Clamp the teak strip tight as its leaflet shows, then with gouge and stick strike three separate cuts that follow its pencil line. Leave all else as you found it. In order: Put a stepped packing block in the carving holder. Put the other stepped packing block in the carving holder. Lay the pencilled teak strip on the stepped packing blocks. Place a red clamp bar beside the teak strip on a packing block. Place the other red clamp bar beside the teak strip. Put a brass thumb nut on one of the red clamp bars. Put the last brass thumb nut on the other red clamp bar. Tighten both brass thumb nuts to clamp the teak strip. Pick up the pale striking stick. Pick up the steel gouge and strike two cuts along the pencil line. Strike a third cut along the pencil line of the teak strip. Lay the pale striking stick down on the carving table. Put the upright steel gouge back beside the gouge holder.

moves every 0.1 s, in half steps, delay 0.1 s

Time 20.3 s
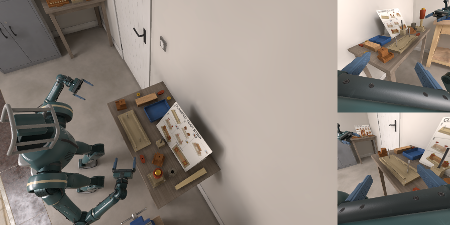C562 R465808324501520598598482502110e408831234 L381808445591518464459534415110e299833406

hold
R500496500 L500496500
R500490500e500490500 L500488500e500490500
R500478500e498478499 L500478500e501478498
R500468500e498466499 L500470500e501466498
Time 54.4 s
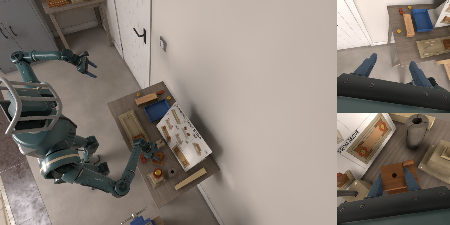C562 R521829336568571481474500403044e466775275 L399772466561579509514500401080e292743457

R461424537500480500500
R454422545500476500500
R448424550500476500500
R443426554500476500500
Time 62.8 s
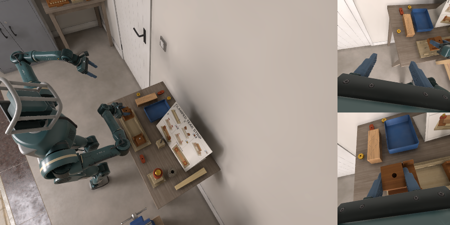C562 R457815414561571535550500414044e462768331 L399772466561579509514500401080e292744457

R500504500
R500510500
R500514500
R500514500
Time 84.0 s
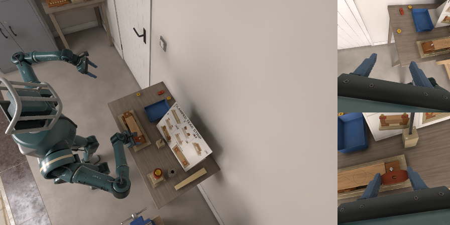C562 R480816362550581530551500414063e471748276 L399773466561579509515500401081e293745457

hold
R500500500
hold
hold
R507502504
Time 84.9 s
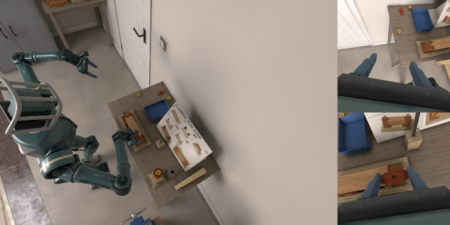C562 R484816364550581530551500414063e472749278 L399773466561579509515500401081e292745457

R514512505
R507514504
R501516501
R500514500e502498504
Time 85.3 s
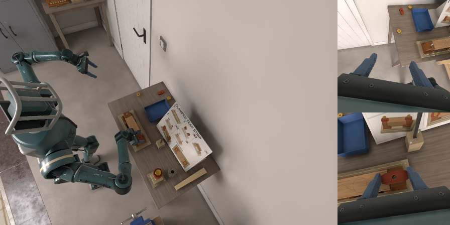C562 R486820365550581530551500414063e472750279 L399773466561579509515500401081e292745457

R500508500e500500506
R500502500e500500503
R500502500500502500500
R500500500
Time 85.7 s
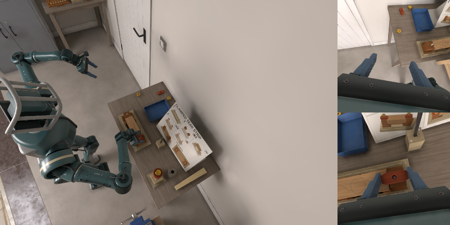C562 R486821365551581530551500414063e472750280 L399773466561579509515500401081e292746457

hold
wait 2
R500508500
R500516500
R500518500
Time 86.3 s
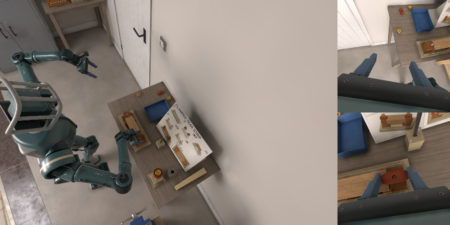C562 R486822365551581529550500414063e472751280 L399773466561579509515500401081e292745457

R500516500
hold
hold
hold
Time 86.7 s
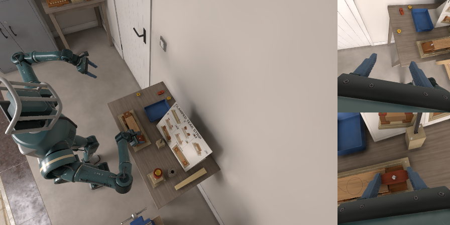C562 R486824365551581530550500414063e472752280 L399773466561579509515500401081e292745457

R500504500500500500519
hold
R500502500
hold
hold
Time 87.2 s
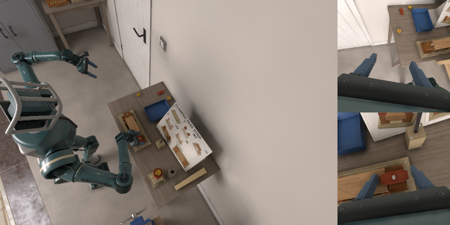C562 R486825365551581530550500414082e472752280 L399773466561579509515500401081e292745457

hold
R500494500
R500486500
R500470500
R500450500
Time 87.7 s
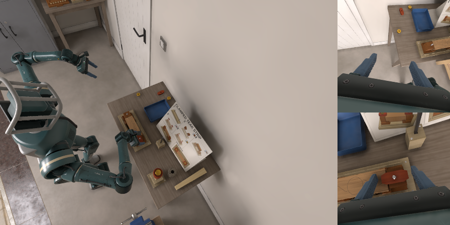C562 R485822365551581530550500414082e472751279 L399773466561579509515500401081e292745457

R500430500e498460487 Le501500501
R500412500e497450486
R500408500e495452485
R500414500e494460489
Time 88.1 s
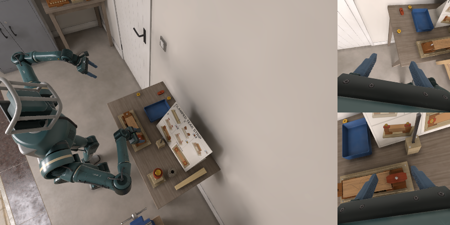C562 R485806365551581530550500414082e471742277 L399773466561579509515500401081e292745457

R500432500e494468495
R500454500
R500474500
R500488500
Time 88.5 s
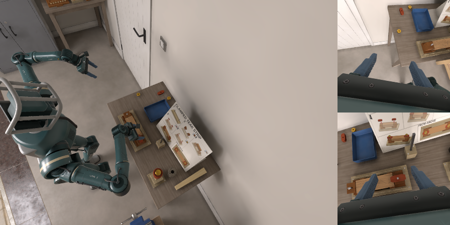C562 R485793365551581530550500414082e470737275 L399773466561579509515500401081e293746457

hold
hold
hold
B503499500
B513495500
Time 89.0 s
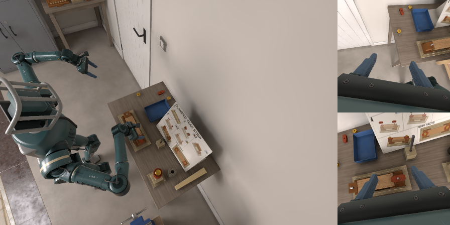C562 R485792365551581530550500413082e470736275 L399773466561579509515500401081e293746457

B528490500
B541485501
R507506501 L507502501499500501500 B549482501
B553481501
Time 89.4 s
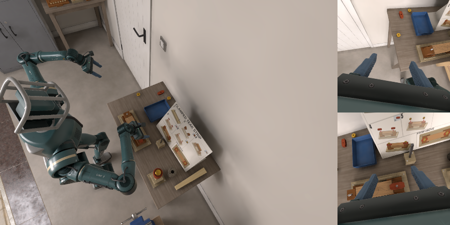C562 R499792368551581530550500414082e487737279 L413773469561579509515500401081e309746460

B553481501
B546483501
B536487500
B524492500
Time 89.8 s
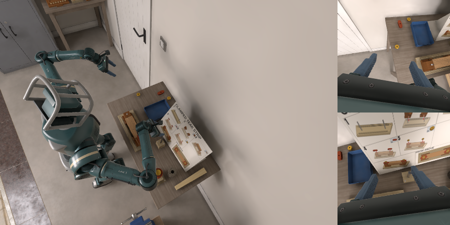C562 R523792373551581530550500414082e509737283 L436773473560579509515500401081e331746464

hold
hold
hold
hold
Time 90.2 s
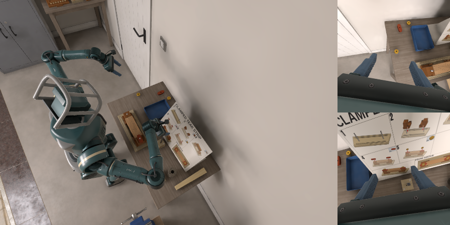C562 R526792374551581530551500414082e511737283 L439772474561579509515500401081e333746465

hold
hold
hold
R500496489500498500500 L510508501500498500497
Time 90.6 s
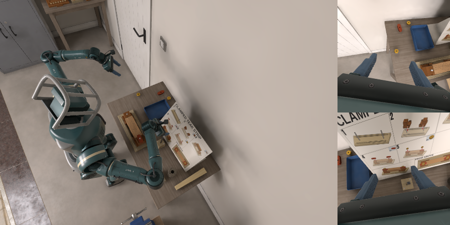C562 R526792373551581530550500414082e511737283 L439773474561579509515500401081e333746465

R500492476500494500500 L524520500501496499494
R504484457501490499500 L543534501500494497500
R505476442501486499500 L557544500500492497500
R505470423500484500500 L557544500501490499500
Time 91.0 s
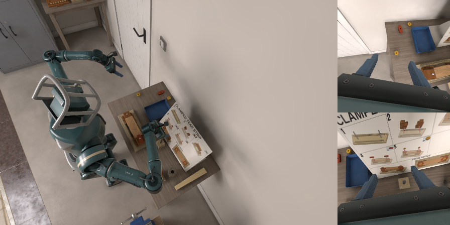C562 R527789367550580533555500417082e507737271 L446778475561578511519500402075e340747469

R505466412501480499500 L548538501503492497495
R505464406501478499500 L543534501501492496500
R505464406501480499500 L543534501500492497497
R506464408501480499500 L544536502500492497500
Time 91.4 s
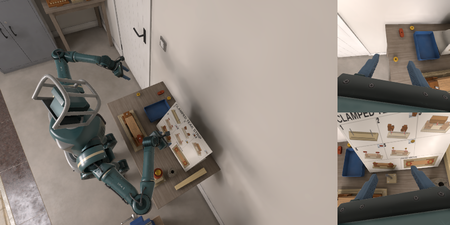C562 R528782347545580541567500426082e490743248 L456787475562577516525500403067e350749474

R506466411501478499500 L543536501501492499500
R505470421500480500500 L543534501501492499500
R504474430500484500500 L544536502501494499495
R504484452499490499500 L544536502501494496500
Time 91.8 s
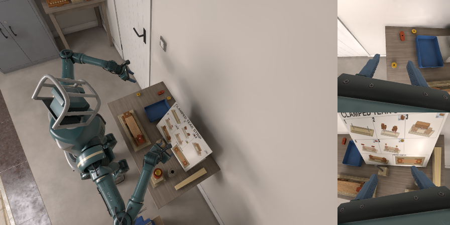C562 R529775328539579548577501436082e474750235 L466795475561577520531500405063e360753477

R503490470499494499500 L543534501501492496500
R502494486500496500500 L543534501501492499500
L543536501501492499495e550514505
L544536502501492499500
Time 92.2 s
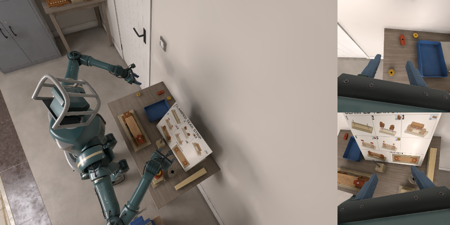C562 R529773322537579549580500440082e471751234 L475803476561575524536500407058e370757479

L544534502500494497500
L543536501500494497500
L543534501501492499500
L543534501501492499500
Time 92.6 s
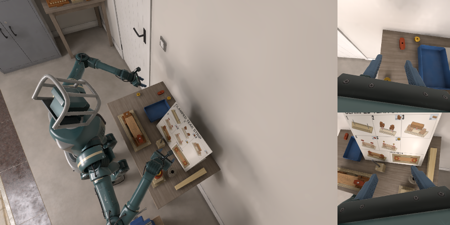C562 R529773323537579549580500440082e471751234 L485810476561574527541500409057e381761478

L543534501503492497497
L543536501501492496500
L543534501500494497500
L543534501501494499500
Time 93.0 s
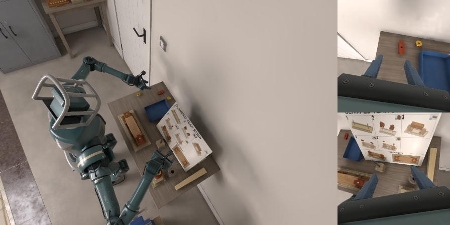C562 R529773323537579549580500440082e471751234 L494818477561573532546500411054e391767476

L543534501501492499500
L543536501501492499500
L544536502501492499500e549518480
L552540502503492497500e557520474
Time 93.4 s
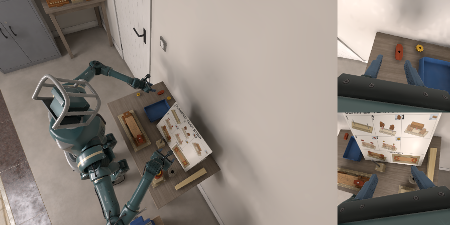C562 R529773323537579549580500440082e471751234 L504826477559572535551500414054e401772472

L558542502501492496500
L545538501501492499500
L530524500501494499500
L514512499
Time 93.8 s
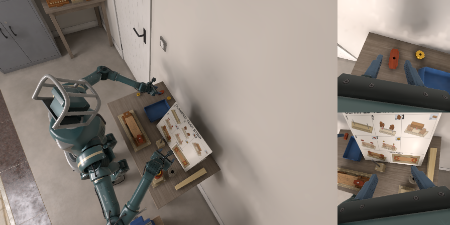C562 R529773323537579549580500440082e471751234 L514835478558571540556500417054e412777466

hold
hold
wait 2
L504510504
L507520510
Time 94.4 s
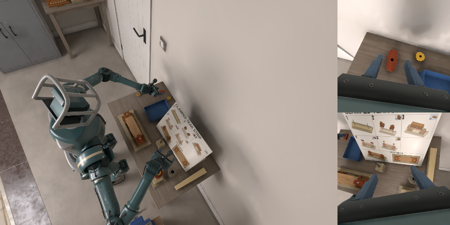C562 R529773323537579549580500440082e471751234 L516836478558571540557500418054e413777465

L512530511500498500500
L513532512
L513526509
L507514507
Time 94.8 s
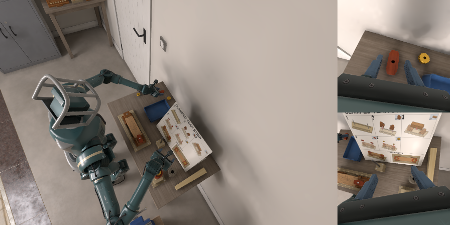C562 R529773323537579549580500440082e471751234 L518842480558571541558500418054e416780462

L503506503
hold
hold
L500500500500500500460
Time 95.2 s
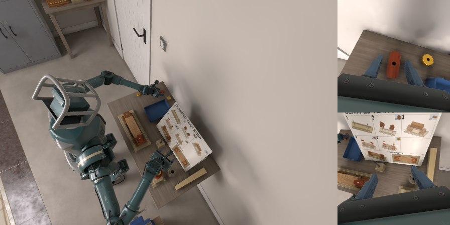C562 R529773323537579549580500440082e471751234 L519843481558571541558500418054e416780461

L500500500500500500460
L500500500500500500460
L500500500500500500460
hold
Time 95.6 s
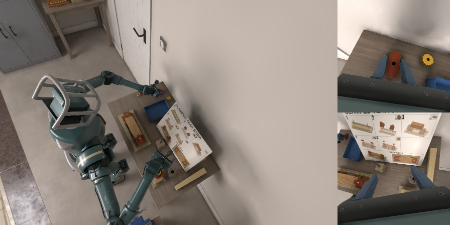C562 R529773323537579549580500440082e471751234 L519843481558571541558500418028e416780461

hold
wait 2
L500494500
L500486500
L496474496500504500500
